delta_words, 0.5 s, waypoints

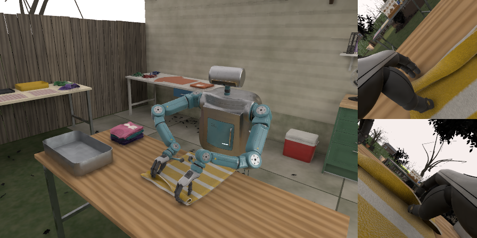R -119 753 1119, -36 75 -55, -42 -66 -63, 3, tips 15 36 124, 21 57 125, 4 50 126. L 40 755 952, -5 100 -5, 71 7 70, 64, tips 15 -7 124, 22 -86 125, 4 -87 125. Base. Camera 1576, 1 34 94, 100 -2 0

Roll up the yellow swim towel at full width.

R down 1 tipaway 1 close 3t501515495i499491497m501495497 L right 3 up 1 away 3 tipnear 2 tipleft 2 close 7t500498500i500502500m500503500 B500500500
